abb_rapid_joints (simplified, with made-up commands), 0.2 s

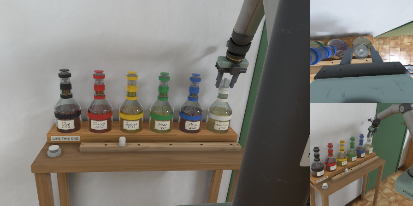R joints 7 32 -11 89 17 40 -26, 658 -149 984, 35 -1 -94, -2 -100 0, 50. Torso joints 496. Base. Camera -205 273 1228, 92 -14 -35, -13 -99 6
MoveAbsJ [7.1,32.4,-11.4,89.5,17.0,40.0,-25.7], v10, fine, tool0;
g_MoveTo 50.2;
Set_torso [496.2];
Set_base [0.0,0.0,0.0];

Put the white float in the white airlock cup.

MoveAbsJ [7.0,29.8,-11.6,92.2,16.6,39.9,-25.9], v100, fine, tool0;
Set_base [0.0,-0.1,0.0];
